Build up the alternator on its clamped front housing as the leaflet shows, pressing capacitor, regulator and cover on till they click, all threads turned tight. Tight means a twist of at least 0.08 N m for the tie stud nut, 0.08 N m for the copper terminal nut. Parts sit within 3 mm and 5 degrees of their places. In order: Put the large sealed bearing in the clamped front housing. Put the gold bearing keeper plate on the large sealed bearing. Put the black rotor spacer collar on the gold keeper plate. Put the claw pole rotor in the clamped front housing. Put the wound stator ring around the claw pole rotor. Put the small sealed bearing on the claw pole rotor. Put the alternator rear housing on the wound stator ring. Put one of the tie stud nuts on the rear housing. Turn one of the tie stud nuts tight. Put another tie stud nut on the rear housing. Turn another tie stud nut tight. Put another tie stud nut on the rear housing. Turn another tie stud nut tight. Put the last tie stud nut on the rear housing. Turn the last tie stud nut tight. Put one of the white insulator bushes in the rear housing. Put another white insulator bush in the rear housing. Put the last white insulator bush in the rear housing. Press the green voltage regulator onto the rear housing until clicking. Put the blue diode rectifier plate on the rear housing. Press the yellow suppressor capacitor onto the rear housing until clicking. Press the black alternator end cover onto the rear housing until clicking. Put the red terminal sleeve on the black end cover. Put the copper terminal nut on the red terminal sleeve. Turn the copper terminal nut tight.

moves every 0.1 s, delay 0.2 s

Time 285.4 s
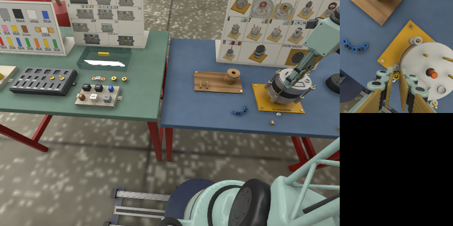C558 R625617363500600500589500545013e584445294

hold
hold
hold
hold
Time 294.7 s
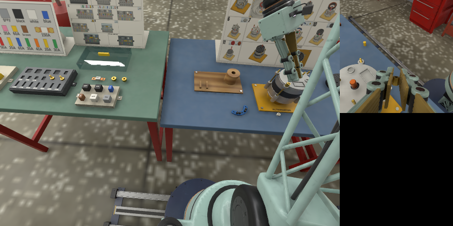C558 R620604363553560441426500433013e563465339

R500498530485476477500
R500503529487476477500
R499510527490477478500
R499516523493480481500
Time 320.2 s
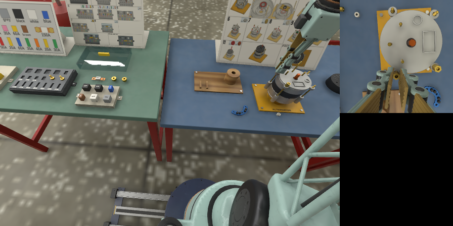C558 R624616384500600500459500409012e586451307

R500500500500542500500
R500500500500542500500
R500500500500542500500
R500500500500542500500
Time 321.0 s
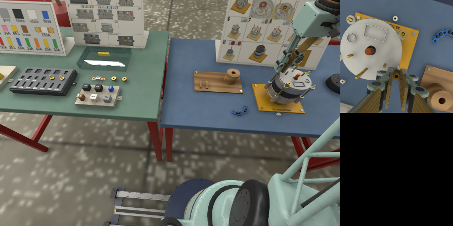C558 R624616384500600500400500509012e586451307

R500500500500542500500
R499500500500542500500
R499500500500542500500
R499499500501542500500
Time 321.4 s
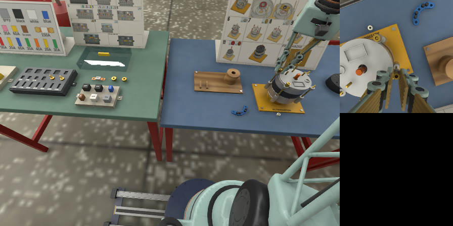C558 R624616384500600499424501565012e586451307

R500499500500542501500
R499499500500542501500
R499499500500542500500
R499499500500542500500
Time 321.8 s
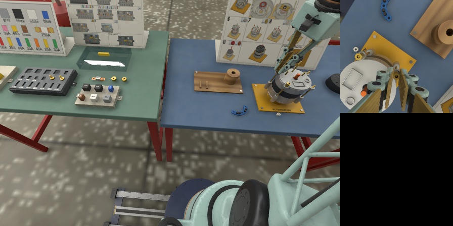C558 R624616384500600500475500597012e586451307

R499499500500542500500
R499499500500542501500
R499499500501542501500
R499499500501542500500
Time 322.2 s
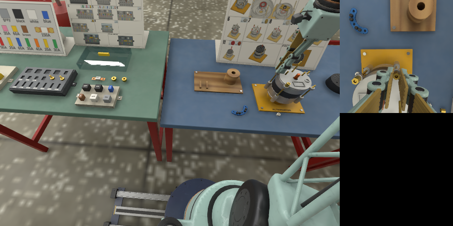C558 R624617384500600499537501593012e586451308

R499499500500542500500
R499499501500542500500
R499499500500542501500
R499499500501542501500
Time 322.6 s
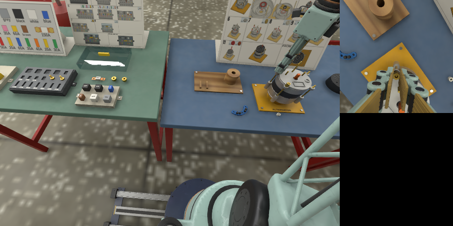C558 R624617384501600499584500555012e586451308

R500499501500542500500
R499499501500542500500
R499499501500537500510
R500499500501522500508
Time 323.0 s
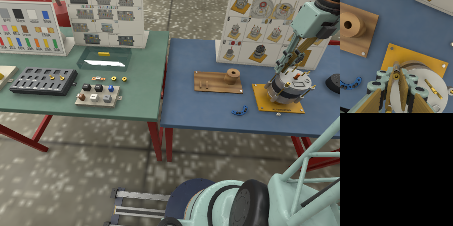C558 R624617384500600499600500496012e586451308

hold
R500499500
R500500500500494500500
R500500500500479500500
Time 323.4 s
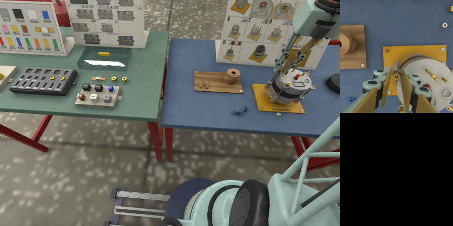C558 R624616384500600500597500477022e586451307

R500500500500465501500
R500500500500458501500
R500501500500457500500
R500500500500458500500
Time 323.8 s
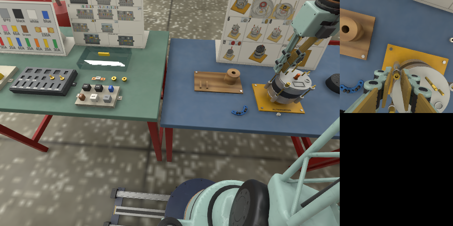C558 R624616384500600500598501519020e586451307

R500500500500458500500
R500500500500458500500
R499500500500458500500
R500500500500458500500
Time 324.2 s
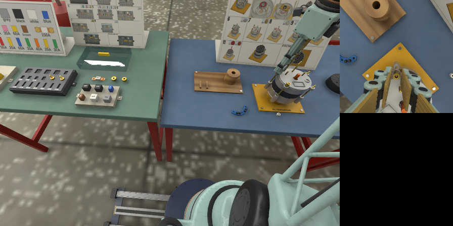C558 R624616384500600500569500573020e586451307

R500500500500458500500
R500500500500458500500
R500500500500458500500
R500500500500458500500
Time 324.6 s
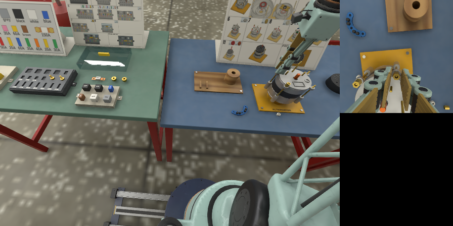C558 R624616384500600500514500599020e586451307

R500500500500458501500
R500500500500458501500
R501500500500458500500
R500500500500457500500
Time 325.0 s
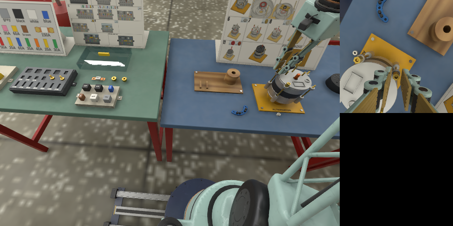C558 R624616384499600500454500589020e586451307

R500500500500457500500
R500500500500458500500
R500500500500458500500
R500500500500458500500
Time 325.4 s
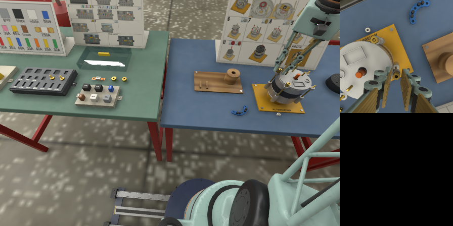C558 R624616384500600500411500545020e586451307

R500500500500458500500
R500500500500458500500
R500500500500458500500
R500500500500458500500
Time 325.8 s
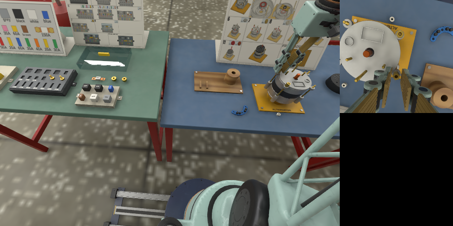C558 R624616384500600499401500485020e586451307

R500500500500458500500
R500500500500458500500
R500500500500458500500
R500500500500458500500
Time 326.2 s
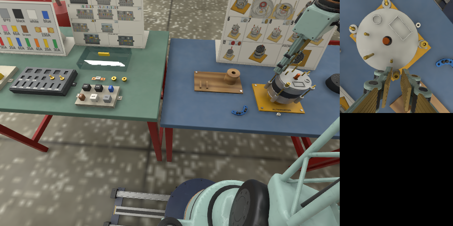C558 R624616384500600499434500425020e586451307

R500500500500458500500
R500500500500458500500
R500500500500458501500
R500500500500458501500
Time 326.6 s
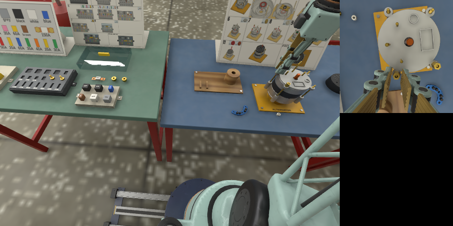C558 R624616384500600499483500402020e586451307

R500500500500466500500
R500500500500482500500
hold
hold
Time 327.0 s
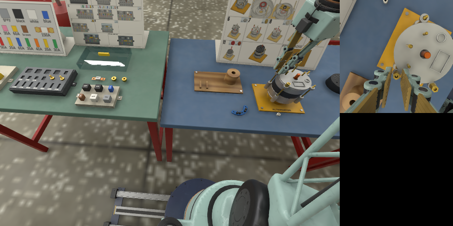C558 R624616384500600499529499404020e586451308

R500500500500501500488
hold
hold
hold
hold
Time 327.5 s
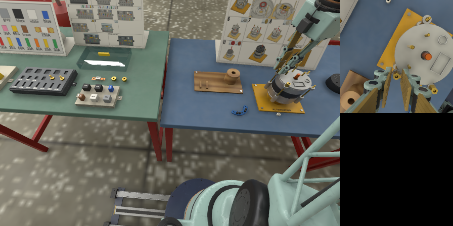C558 R624616384500600499529499404016e586451308

hold
hold
hold
R500500500500517500500
R500500500500534500500
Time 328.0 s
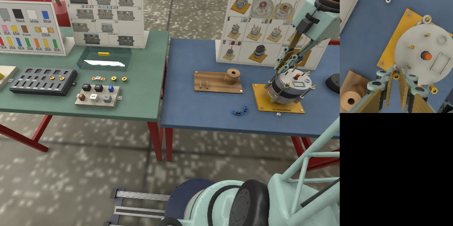C558 R624616384500600499529499404012e586451308

R500500500500542500500
R500500500500543500500
R500500500500543500500
R500500500500542500500
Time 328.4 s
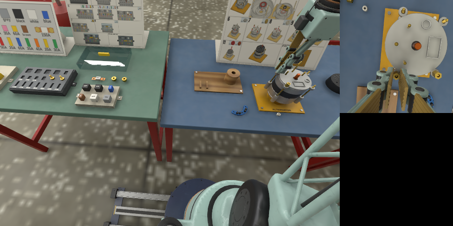C558 R624616384500600500474500403012e586451307

R500499500500542500500
R500499500500542500500
R500499500500542500500
R500499500499542500500
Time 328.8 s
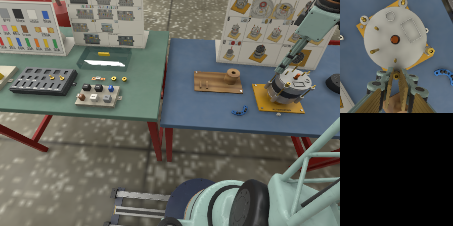C558 R624616384500600500423500437012e586451307

R500499500499542500500
R500499500500542500500
R500499500501542500500
R500499500500542500500
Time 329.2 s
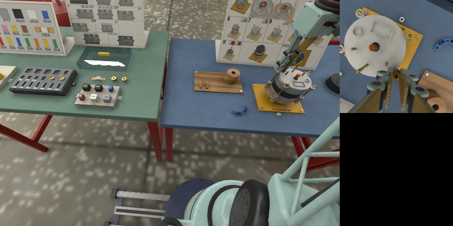C558 R624617384500600499400500493012e586451308

R500499500499542500500
R499499500500542500500
R499499500501542500500
R500499500500542500500
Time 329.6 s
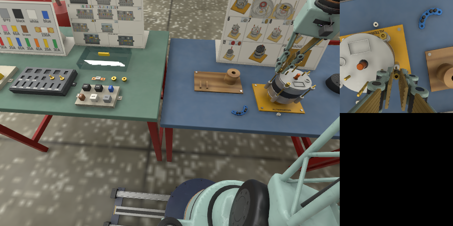C558 R624617384500600500415500552012e586451307

R500499500499542500500
R500499500500542500500
R499499500501542500500
R499499500500542500500
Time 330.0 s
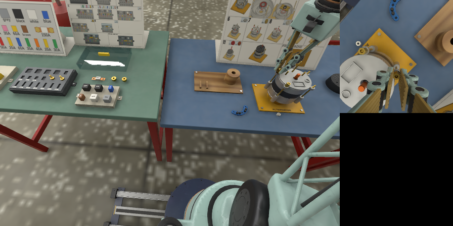C558 R624617384500600499461501592012e586451308

R499499500500543500500
R500499500500542500500
R500499500501542501500
R500499500500542501500
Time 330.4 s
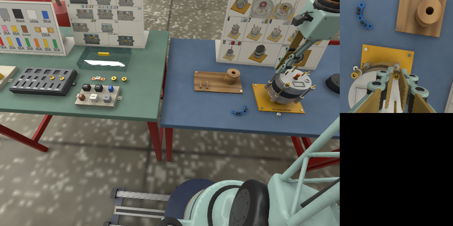C558 R624617384501600500522500598012e586451308

R499499500500542500500
R499499500500542500500
R499499500500542500500
R500499500500542500500
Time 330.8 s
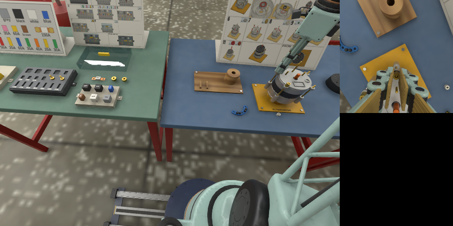C558 R624617384500600500574500567012e586451307

R499499500500542500500
R500499500500542500500
R500499500500542500500
R500499500500537500510
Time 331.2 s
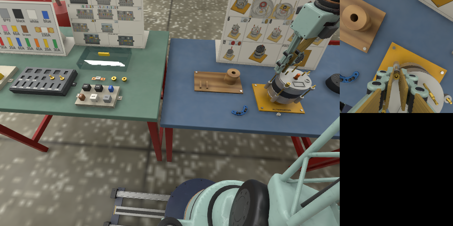C558 R624617384500600500599500511012e586451308

R499499500501522500508
hold
hold
R500500500500494500500
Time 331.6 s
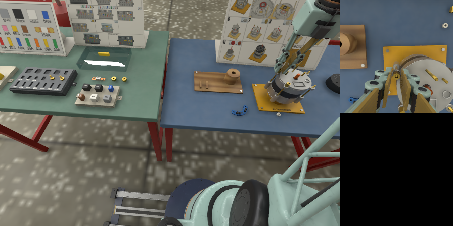C558 R624616384500600500597500476020e586451307

R500500500500479500500
R500500500500465500500
R500500500500458500500
R500500500500457500500
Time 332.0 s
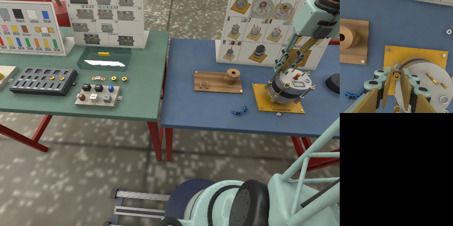C558 R624616384500600500600500503020e586451307

R500500500500458500500
R500500500500458500500
R500500500500458500500
R501500500500458500500
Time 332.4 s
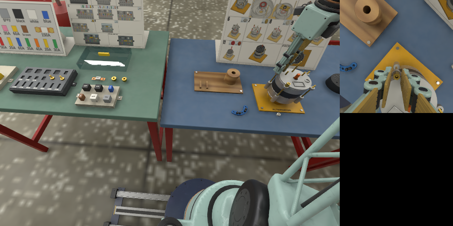C558 R624616384500600500574500567020e586451307

R501500500500458500500
R500500500500458500500
R499500500500458500500
R500500500500458500500
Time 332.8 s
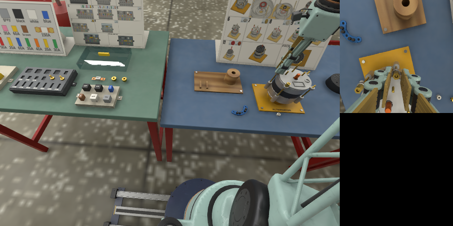C558 R624616384500600500529500596020e586451307

R500500500499457500500
R500500500499458500500
R500500500500458500500
R501500500500458500500
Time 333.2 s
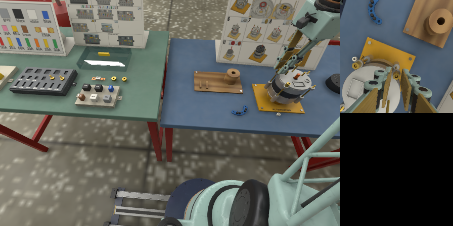C558 R624616384500600499468501595020e586451307

R500500500500458500500
R500501500500458500500
R500500500500458500500
R500500500500458500500
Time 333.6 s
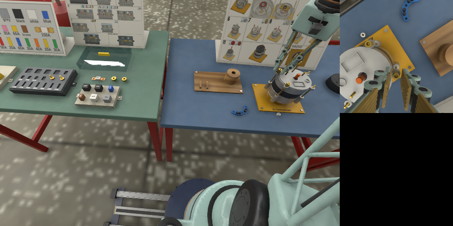C558 R624616384500600500419500559020e586451307

R500500500500458500500
R500500500500458500500
R500500500500458500500
R500500500500458500500
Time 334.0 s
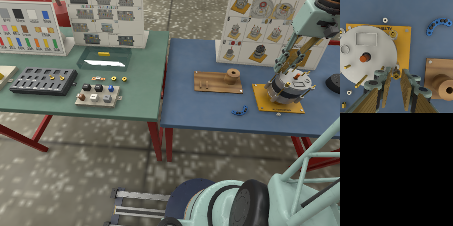C558 R624616384500600500400500501020e586451307

R500500500500458500500
R500500500500458500500
R500500500500458500500
R500500500500458500500
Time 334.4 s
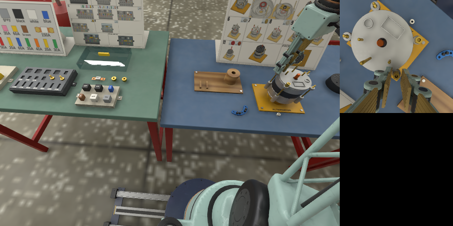C558 R624616384500600500418500443020e586451307

R500500500500458500500
R500500500500458500500
R500500500500458500500
R500500500500458500500
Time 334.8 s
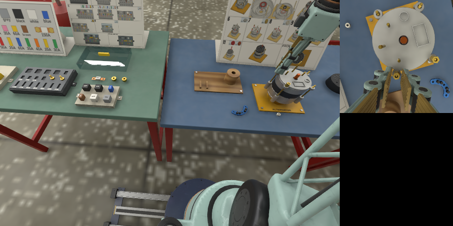C558 R624616384500600500467500406020e586451307

R500500500500458500500
R500500500500465500500
R500500500500482500500
R500500500500495500500
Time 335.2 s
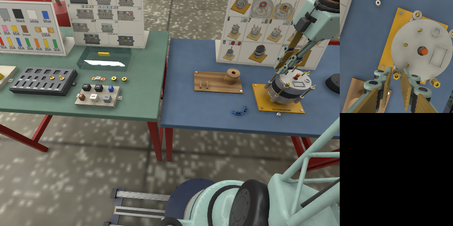C558 R624616384500600500524500403020e586451307

R500500500
R500500500500501500480
hold
R500500500500500500500
hold
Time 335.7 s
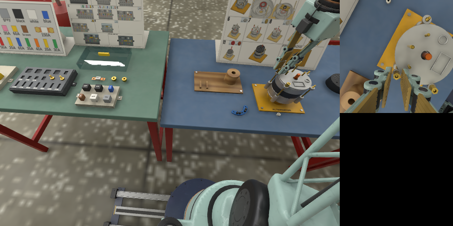C558 R624616384500600500528500404016e586451307

hold
hold
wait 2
R500500500500517500500
R500500500500534500500
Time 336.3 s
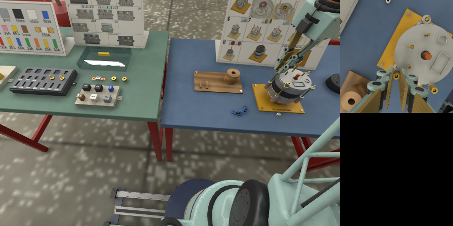C558 R624616384500600500528500404012e586451307

R500500500500541500500
R500500500500541500500
R500500500500541500500
R500500500500541500500
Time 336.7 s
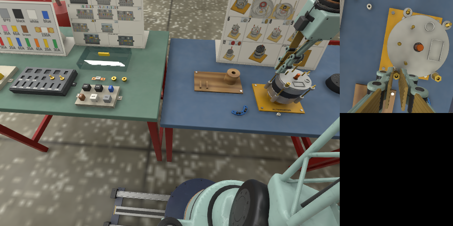C558 R624616384500600500482500402012e586451307

R500500500500541500500
R500500500500541500500
R500500500500541500500
R500500500500540500500
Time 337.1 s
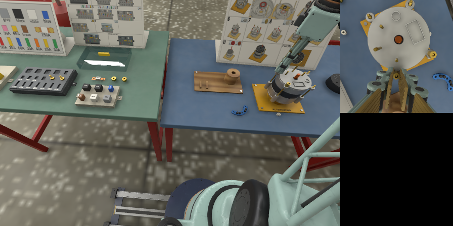C558 R624616384500600500430500429012e586451307

R500500500500541500500
R500500500500541500500
R500500500500541500500
R500500500500541500500
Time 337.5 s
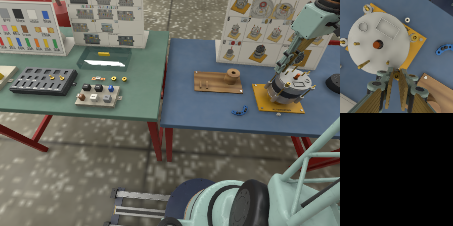C558 R624616384500600500402500481012e586451307

R500500500500541500500
R500500500500541500500
R500500500500541500500
R499500500500541500500
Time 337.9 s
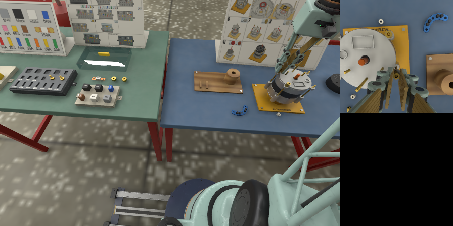C558 R624616384500600500408500540012e586451307

R499500500500541500500
R499500500500541500500
R500500500500541501500
R499499500500541500500
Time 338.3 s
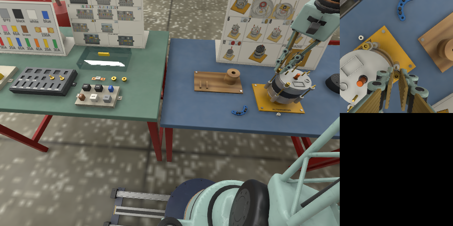C558 R624616384500600500447500585012e586451307

R499499500500541500500
R499499500500540500500
R499499500500541501500
R499499500500540501500
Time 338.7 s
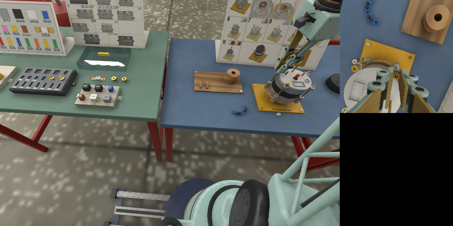C558 R624616384501600500505500600012e586451307

R499499500500538500500
R499499500500534500500
R499499500500528500500
R499499500500522501500
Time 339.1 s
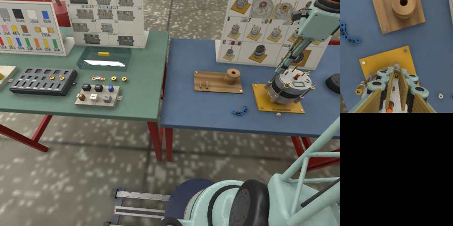C558 R624617384500600500558500582012e586451308

R499499500501516501500
R500499500500512500500
hold
hold
